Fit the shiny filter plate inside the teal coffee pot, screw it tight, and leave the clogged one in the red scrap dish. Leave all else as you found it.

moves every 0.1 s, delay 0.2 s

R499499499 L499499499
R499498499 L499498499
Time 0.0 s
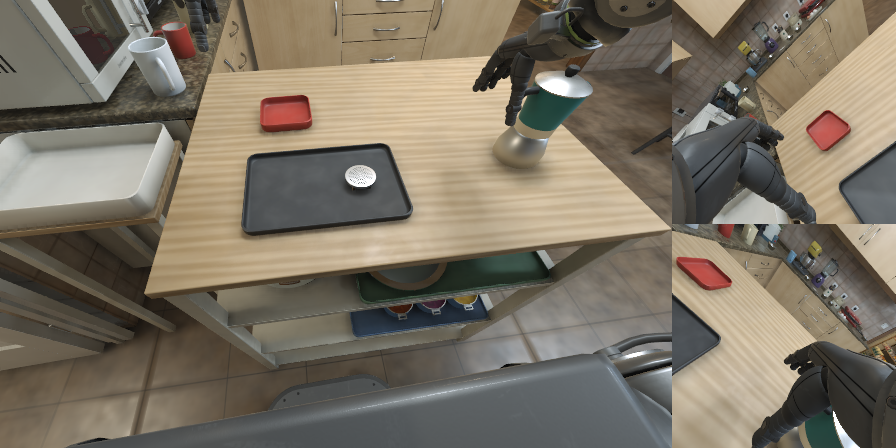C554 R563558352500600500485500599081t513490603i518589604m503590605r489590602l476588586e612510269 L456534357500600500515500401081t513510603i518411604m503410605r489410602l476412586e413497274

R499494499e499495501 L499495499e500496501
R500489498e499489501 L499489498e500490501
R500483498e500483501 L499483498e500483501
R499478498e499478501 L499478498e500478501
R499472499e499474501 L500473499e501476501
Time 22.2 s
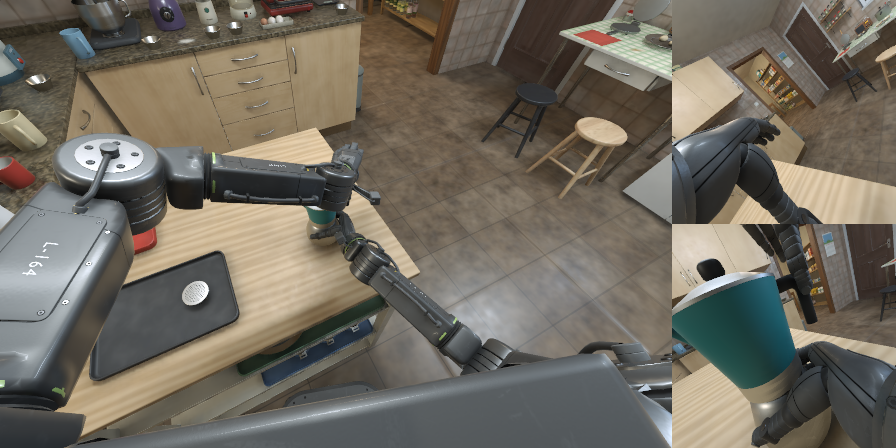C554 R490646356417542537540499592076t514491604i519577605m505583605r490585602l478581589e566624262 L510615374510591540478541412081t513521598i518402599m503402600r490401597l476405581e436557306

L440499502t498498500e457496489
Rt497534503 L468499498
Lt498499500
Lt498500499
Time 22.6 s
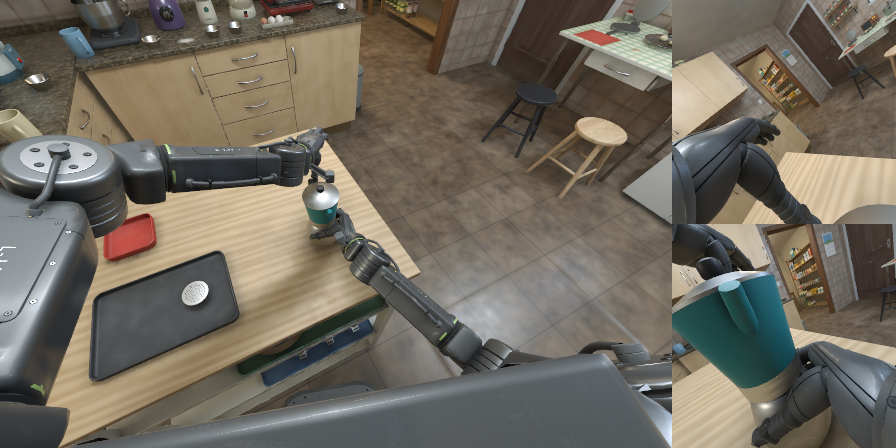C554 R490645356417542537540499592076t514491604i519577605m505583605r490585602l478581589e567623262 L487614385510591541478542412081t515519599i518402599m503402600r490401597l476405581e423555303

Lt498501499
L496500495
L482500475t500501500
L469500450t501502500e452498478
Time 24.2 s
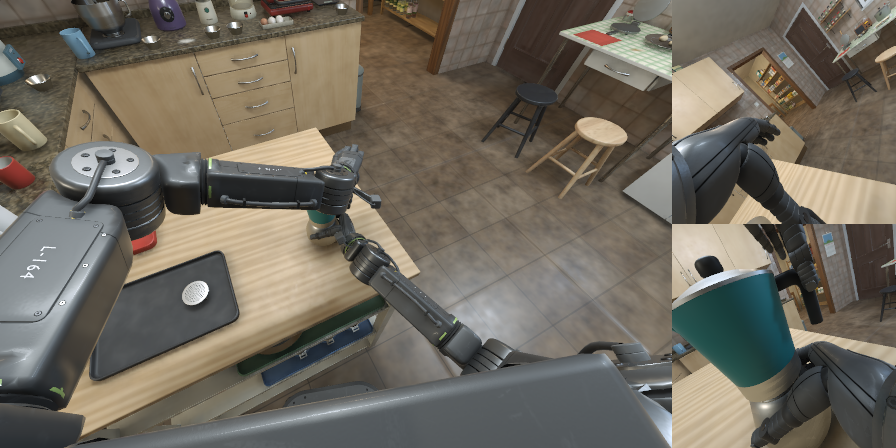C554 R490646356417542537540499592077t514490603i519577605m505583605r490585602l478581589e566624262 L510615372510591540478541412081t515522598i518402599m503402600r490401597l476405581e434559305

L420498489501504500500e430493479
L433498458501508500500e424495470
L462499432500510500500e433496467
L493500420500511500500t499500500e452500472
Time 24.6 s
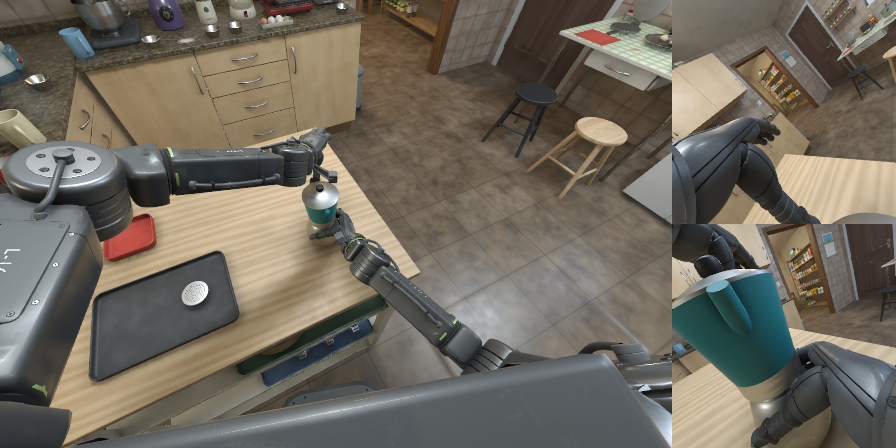C554 R490645356417542537540499592077t514490603i519577605m505583605r490585602l478581589e566623262 L488614383511591541476542412081t514519598i518402599m503402600r490401597l476405581e421557302

L530500424499512500500e483504489
L556500439499512500500e512506507
L566500466499512500500e532505519
L562500490499512500500t500501500e537502521
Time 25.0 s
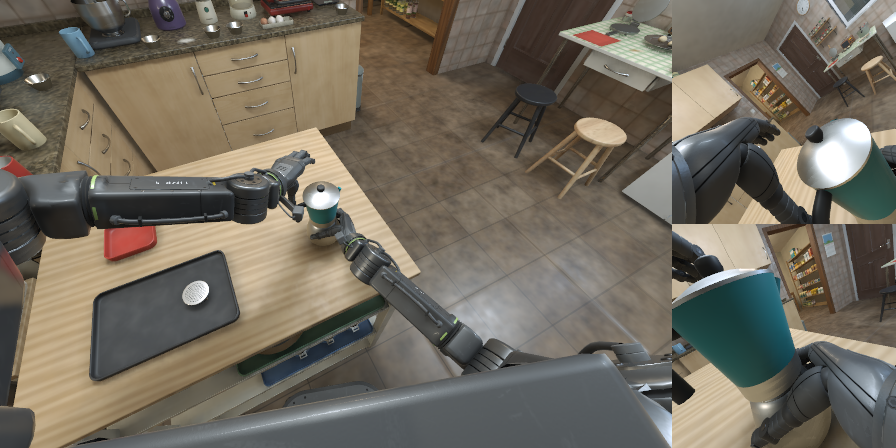C554 R490645356417542537540499592077t514490603i519577605m505583605r490585602l478581589e567623263 L482614359516590540466543416081t513518599i518402599m503402600r490401597l476405581e403557293

L546499505500512500500e533499517
L531499509500511499500t501501500
L516499506500507499500
L506499503
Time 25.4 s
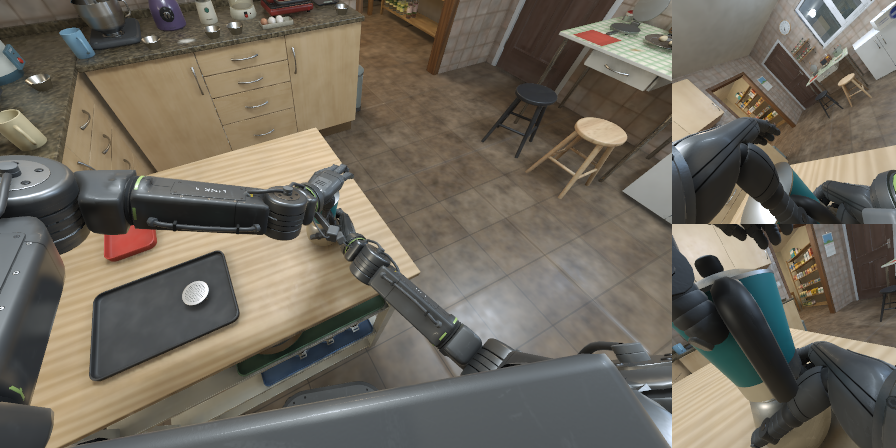C554 R490646356417542537540499592077t514490603i519577605m505583605r490585602l478581589e566624262 L503614352521591537454542422081t512519599i518402599m503402600r490401597l476405581e414558299

Lt501500500
hold
hold
L490501495499500501500t501499500
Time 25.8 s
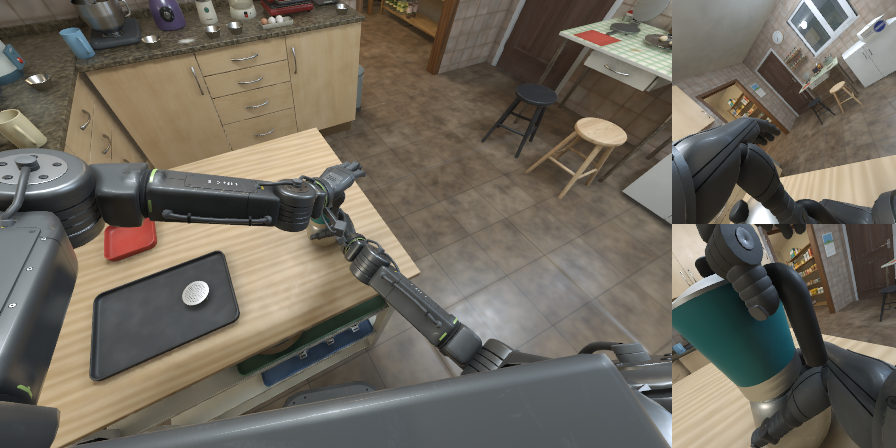C554 R490646356417542537540499592077t514490603i519577605m505583605r490585602l478581589e566624262 L507614353524591535449542425081t512520599i518402599m503402600r490401597l476405581e417558300

L479501492498500502500
L468503495493500505500
Rt498534503i497476498m499485500r501492501l501497501e499501500 L463505502488500508500t499500500e490464496
L467508510482500512500e510447504
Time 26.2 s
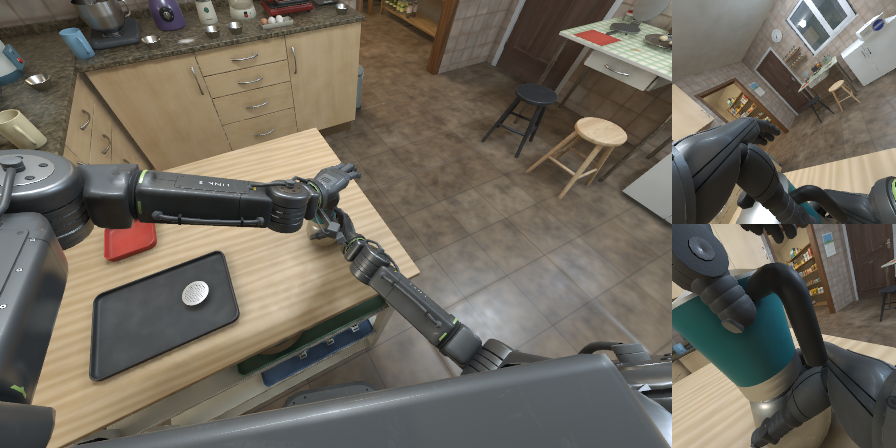C554 R490646356417542537540499592077t514490603i519577605m505583605r490585602l478581589e566624262 L502614352522591534449541424081t514519599i518402599m503402600r490401597l476405581e414557299

L476510514479500514500t499498501i500504502m500503502r500502502l500508505e532440510
Rl501499501 L488510512479500514500t500495502i500506503m500505503r500505503l500510507e544446511
L497508506482500512500t500496502i500505503m500505503r500505503e546461510
L502504501489499508500t500497502i500504503m500505503r500506503l500504502
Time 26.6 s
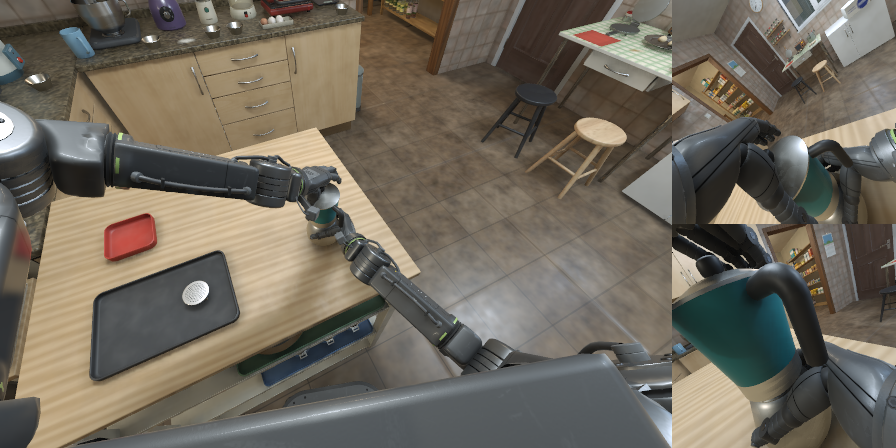C554 R490645356417542537540499592077t514491603i518577605m504583606r490585602l478581589e566624262 L492618354509599513444516419081t513518599i518405601m503403601r490402598l477410585e415542300

Rl500497501 Li500504502m500505502r500505502l500504502
Li500501500m500505502r500505502
Lt500502499m500505501r500504501l500498499e498504500
Rt497534503l501496502 L500500499m500505500r500506500l500501501e495507500
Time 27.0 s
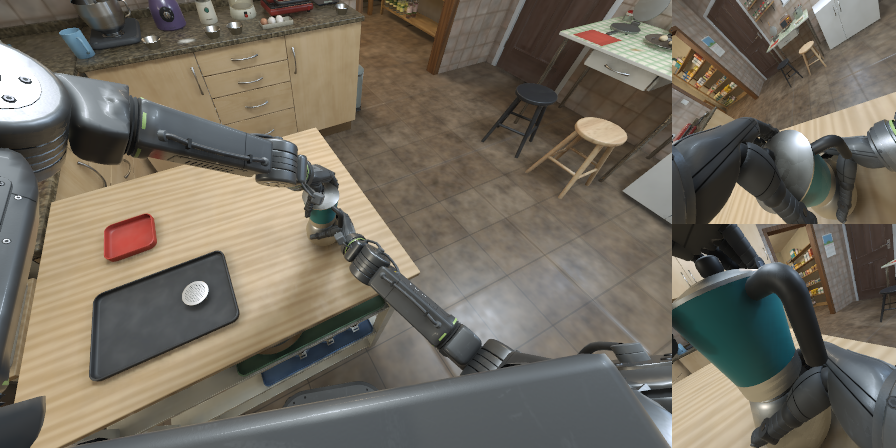C554 R490646356417542537540499592077t514490603i518577605m504583606r490585602l478581589e566624262 L491619355500600501444501417081t512515601i518408603m503410605r490410602l477418589e427532302

L500499499m500505500l500502501e494508500
Li500499500m500505500r500505500l500502501e494507500
Rl500498501 L500498499m500505500r500505500l500503501e495507500
Lt501497501i500501500m500501500r499500500l500498499e495507500
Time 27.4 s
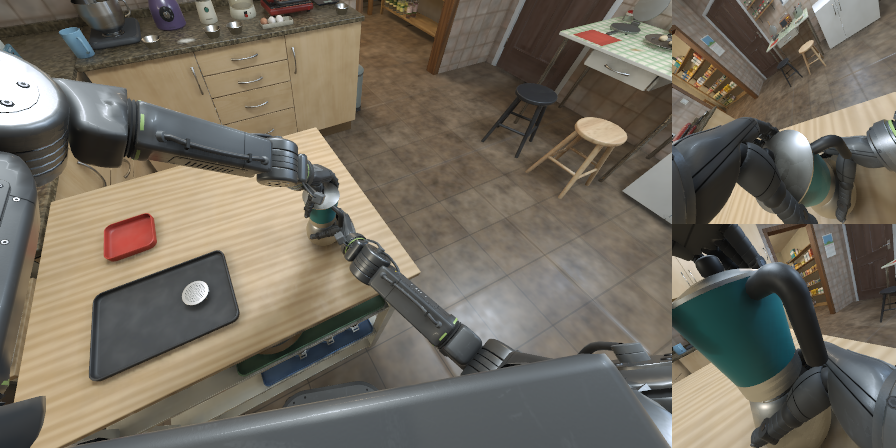C554 R490645356417542537540499592077t514490603i518577605m504583606r490585602l478581589e566624262 L491619355500600501444501417081t512517600i518408602m503416605r490416602l477419589e426533302

L500498499t501484504i500508502m500503500e495507500
Lt501471505i500514503m500507500r500498500e496506500
Lt501465503i499518504m500511500
Lm500513500
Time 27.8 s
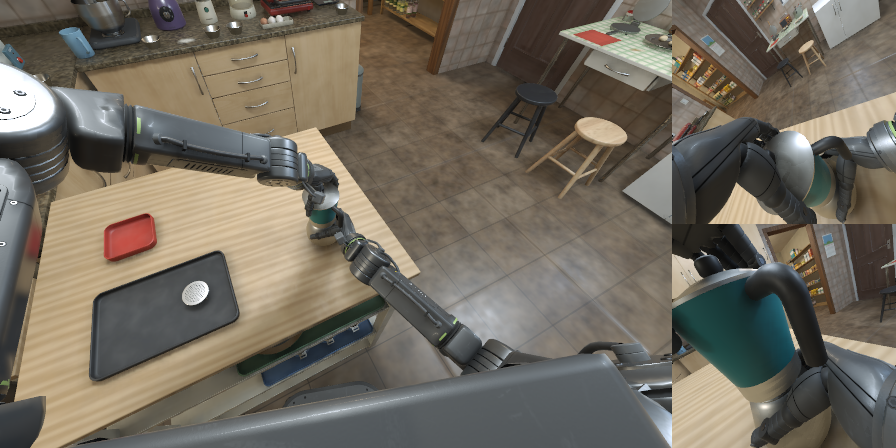C554 R490645356417542537540499592077t514490603i518577605m504583606r490585602l478581589e566624262 L491619355500600500444500417081t513510602i518412603m503417605r489417602l476417589e424536302

Lt501467503i499520505m501517499r500504500l500503501
Lt501468502
hold
L500500499500497500500t501465502i499525505m501515499r500501500
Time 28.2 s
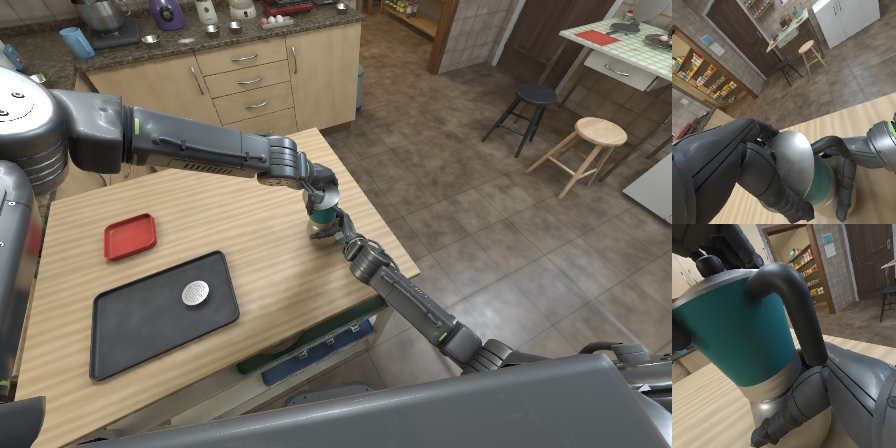C554 R490645356417542537540499592077t514490603i518577605m504583606r490585602l478581589e566624262 L491619355500600500444500417081t513508603i518410604m503417606r490419602l477419589e423536302

L500499499500493500500
L500498499500490500500
L500498500500489500500i499523504r500505501
L500497500500490500500
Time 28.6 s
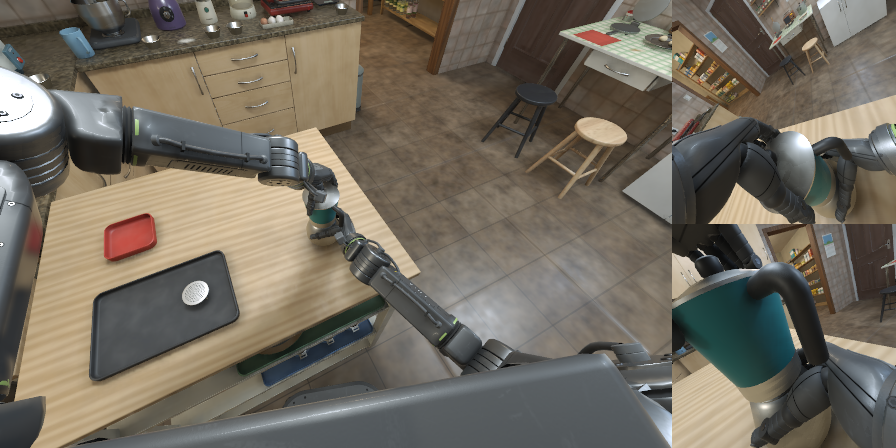C554 R490645356417542537540499592077t514490603i518577605m504583606r490585602l478581589e566624262 L491618355500600500448500414081t512510603i518410604m503418606r489420602l476420589e423537302

L500497500500492500500
L500496500
L500495499
Rt496534503i499476498m499486499 L500493499
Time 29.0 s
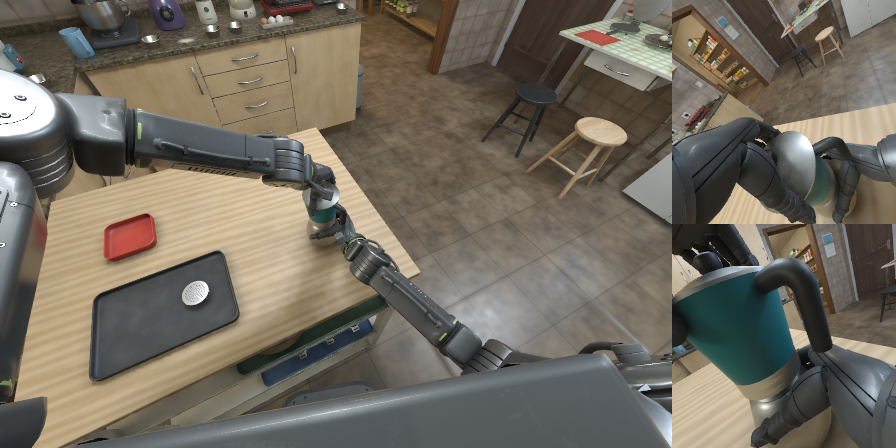C554 R490645356417542537540499592077t514490603i518577605m504583606r490585602l478581589e566624262 L491618355500600500458500409081t512510603i518412604m503418606r489421603l476420589e423537302

L500491499
L500489499
L500488499
L500489499
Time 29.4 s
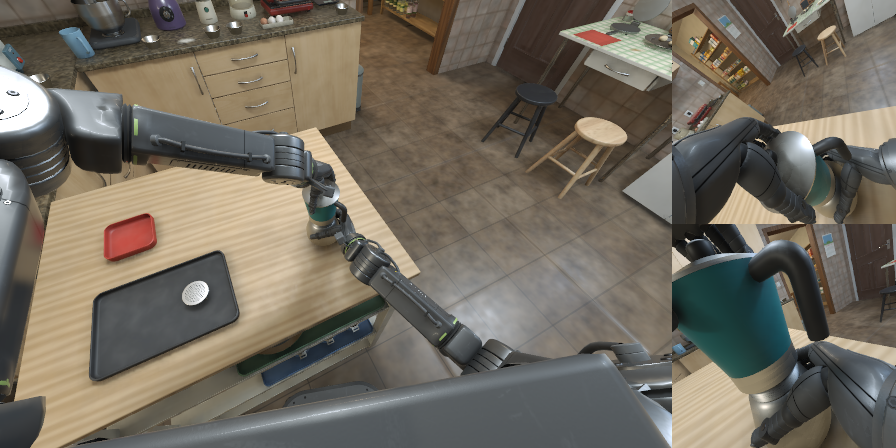C554 R490645356417542537540499591077t514490603i518577605m504583606r490585602l478581589e566624262 L491616355500600500459500409081t513510603i518412604m503418606r489421603l476420589e423536302

L500492499e502492499
L500495500
Li498520504m500516499r501503500
hold
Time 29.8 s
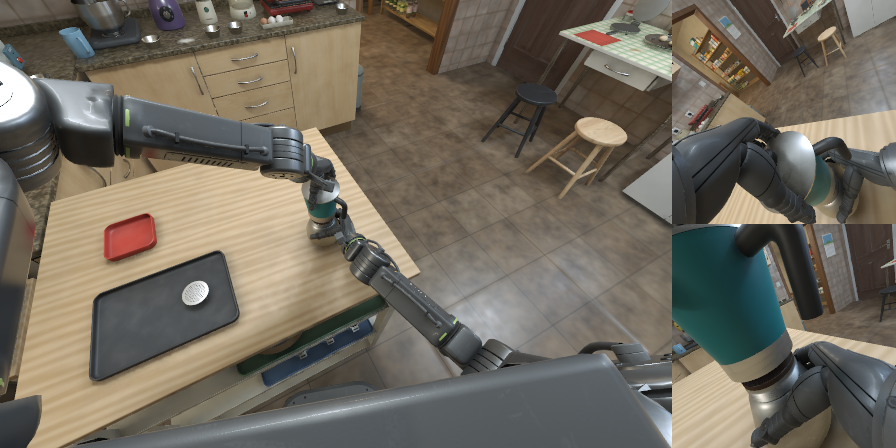C554 R490645356417542537540499591077t514490603i518577605m504583606r490585602l478581589e566624262 L491612355500600500459500409081t513510603i518412604m503418606r489421603l476420589e423534301

L499499499
hold
L499498499
L494495501
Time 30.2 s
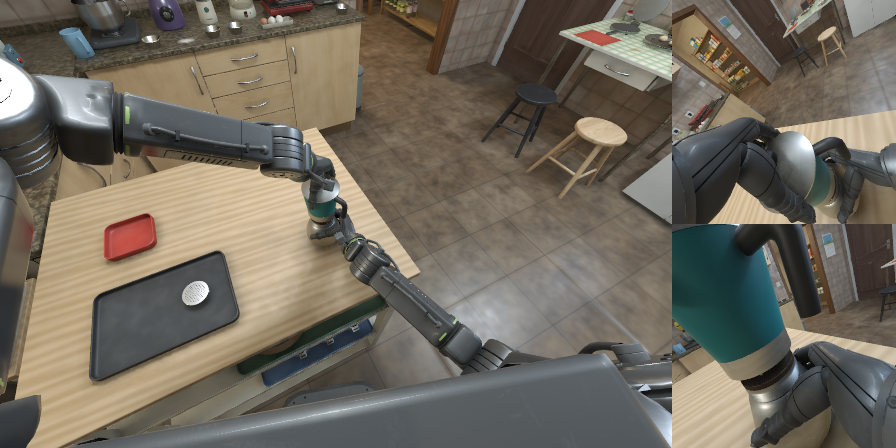C554 R490645356417542537540499591077t514490603i518577605m504583606r490585602l478581589e566624262 L491612355500600500459500409081t513510603i518410604m503418606r489421602l476420589e423533301

L486492503500499500500
L469495506500498500500
L453501510
L439507514500497500500
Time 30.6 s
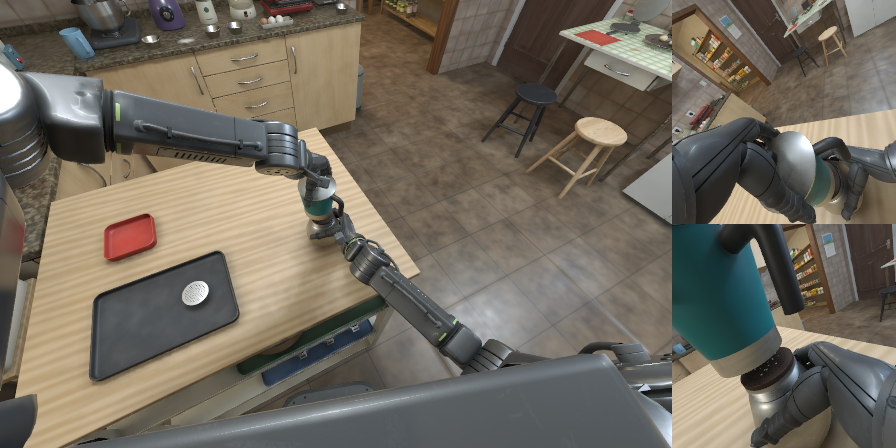C554 R490645356417542537540499591077t514490603i518577605m504583606r490585602l478581589e566624262 L488611356500600500459500409081t513510603i518410604m503418606r489421602l476420589e421532300

L431510516500497500500t500465502i498523504e460514482
L429512516500496501500e459521480
L432514515500497501500e465524482
L445523512500497501500
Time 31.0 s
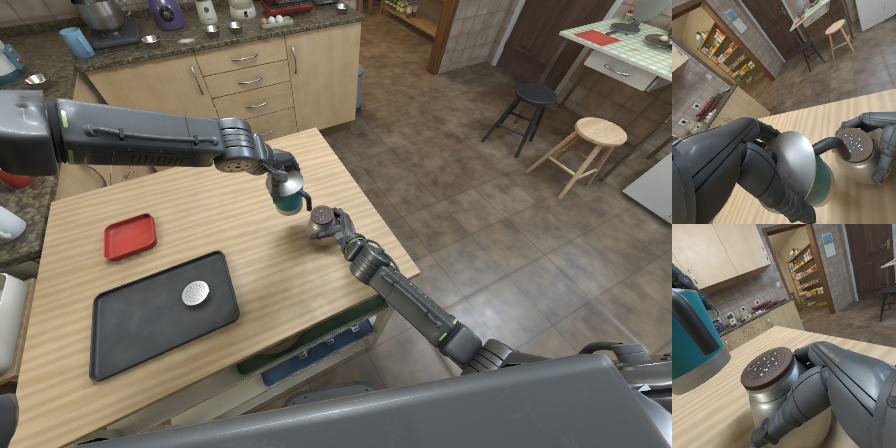C554 R490645356417542537540499591077t514490603i518577605m504583606r490585602l478581589e566623262 L467613361501600500462500407081t513510603i517411604m502418606r489421602l476420589e410534295

L460532508i499520504m502515499r501504500
L478538504
L491538502
L498532500
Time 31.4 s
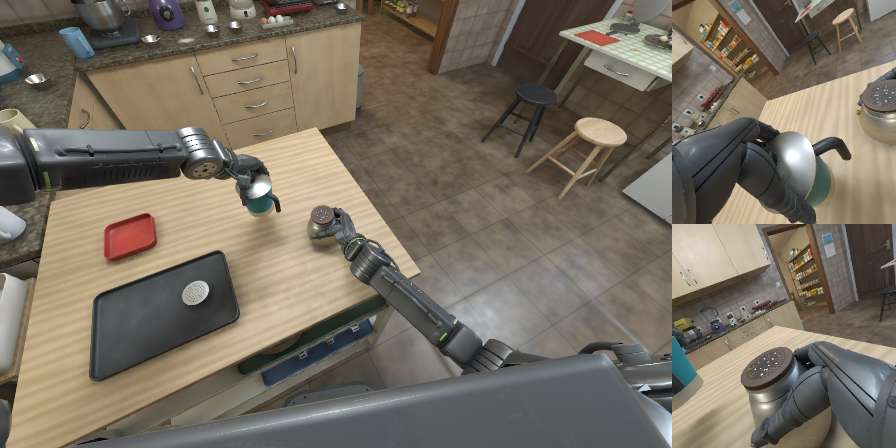C554 R490645356417542537540499591077t514490603i518577605m504583606r490585602l478581589e567624262 L449622365500600500465500406081t513510603i517411604m503418606r489421602l476420589e400543291

L501524499
L501517499
L501514499t499474503i498517504m501512499r501502500l500501501e505506503
L501509499500499500500t500492502i499506502m500504500r500501500l500500501
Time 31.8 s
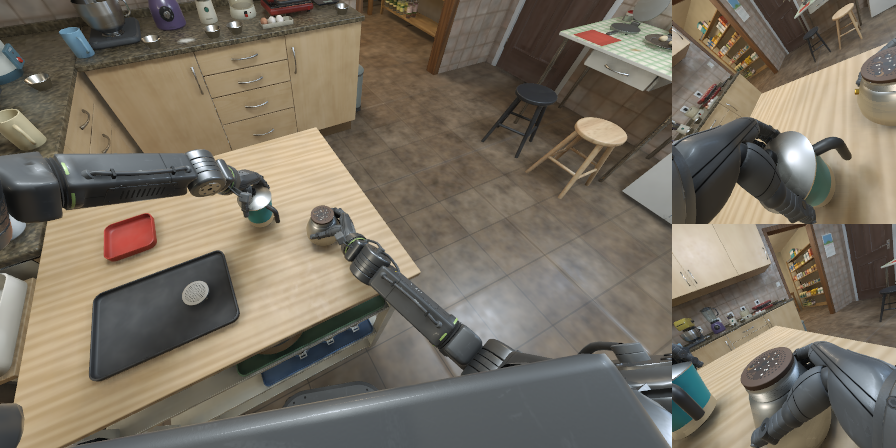C554 R490645356417542537540499591077t514490603i518577605m504583606r490585602l478581589e566624262 L447633365500600500465500406081t513510603i518411604m503418606r489421602l476420589e401551291

Lt500501500i500499500m500499500r500499500l500499500
Lt500501500m500499500r500499500
L500500499500499500500t501500500i500499499m500498500r500498500l500497499
Lt501499500i500497498m500498500r500497500l500497498
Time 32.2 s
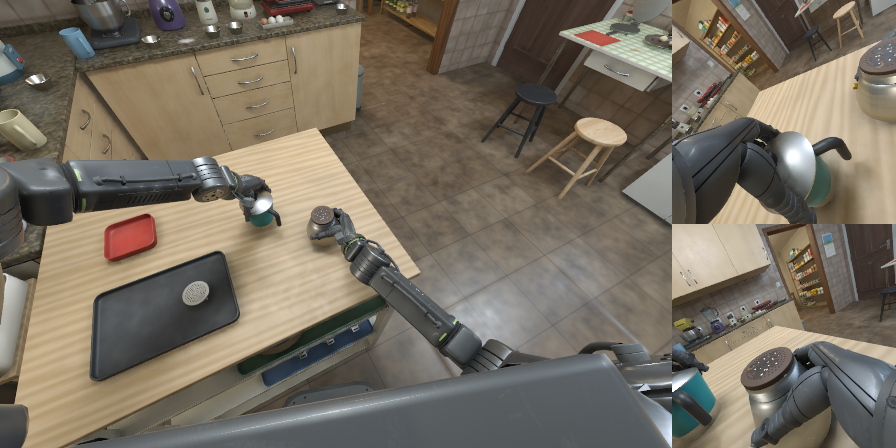C554 R490646356417542537540499591077t514490603i518577605m504583606r490585602l478581589e566624262 L448636366500600500466500406081t512514602i518408603m503417606r489420602l476420590e402553292

Lt501502499i500495496m500493498r500493500l500495497
Lt500508495i500489492m500487495r500485496l500490494
Lt501513491i500483485m500483491r500483493l500484489
Lt498513490i500486488m500485491r500480488l497479482
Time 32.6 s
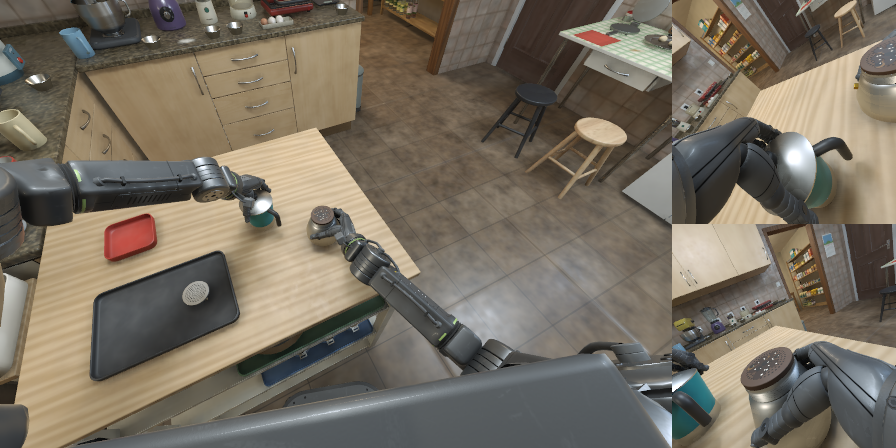C554 R490646356417542537540499591077t514490603i518577605m504583606r490585602l478581589e566624262 L448636366500600500467500406081t513516601i518405602m503411605r489414602l477418589e402553292

L501500499t499509492i500492493m500487490r501487492
Ri498475498m500486499r501491502 Li500498499r500491494
L502500499r500495496l499496495
hold
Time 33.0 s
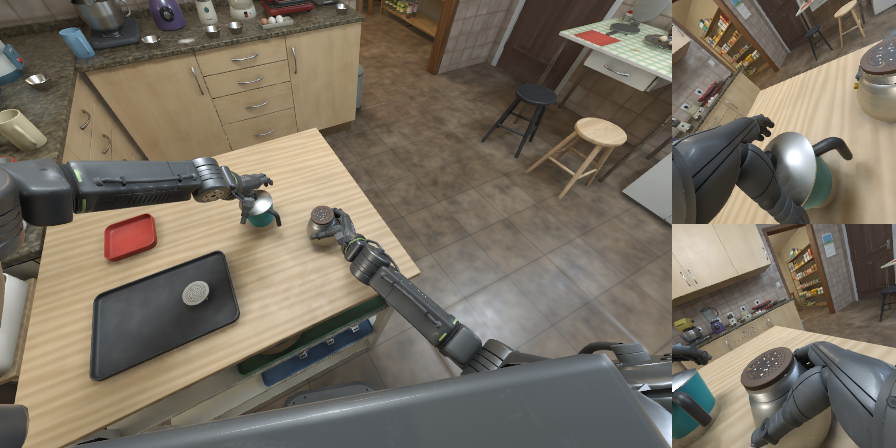C554 R490646356417542537540499591077t514490603i518577605m504583606r490585602l478581589e566624262 L448637365500600500467500406081t512531590i518390589m503392593r490393591l475397573e402553292

Rr501493501
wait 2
L500489499
L501477499
L505464498
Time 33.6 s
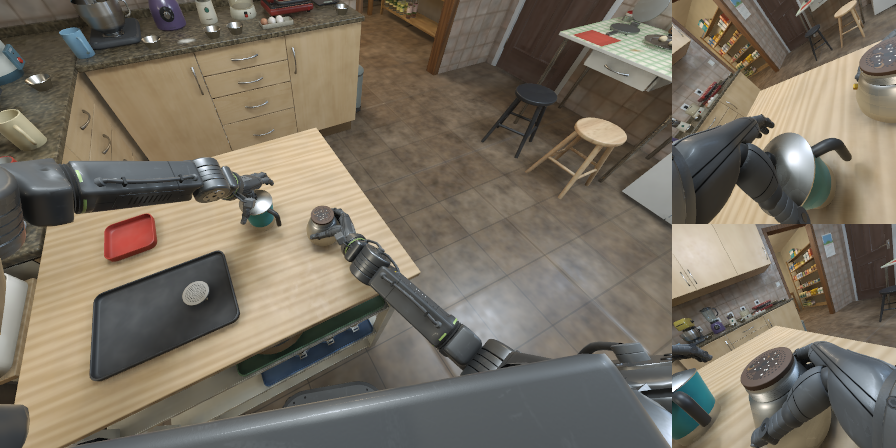C554 R490646356417542537540499591077t514490603i518577605m505583606r491585603l478581589e566624262 L448637365500600500467500406081t512531589i518390590m503390591r489389588l474395571e402553292

L512459496t500497502i500503502m501502502r500503502l501503504
L529463493t500492507i500508507m501508507r500508507l502508508e506478503
L546473489t500489509i500512509m500512509r500512509l502511510e515483509
L561486485t500491507i500512509m500512509r500512509l501510509
